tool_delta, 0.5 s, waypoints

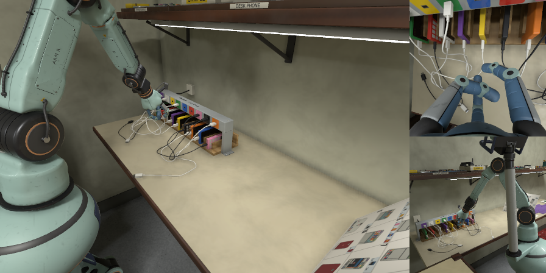R -200 410 1004, 26 83 49, 21 45 -87, 26, tips 0 29 103, 15 9 146, -15 9 147. Base. Camera 536, 0 46 89, 100 -1 0

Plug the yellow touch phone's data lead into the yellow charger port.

R456482478520468436501t500501500i501500501m500500500 B500500500
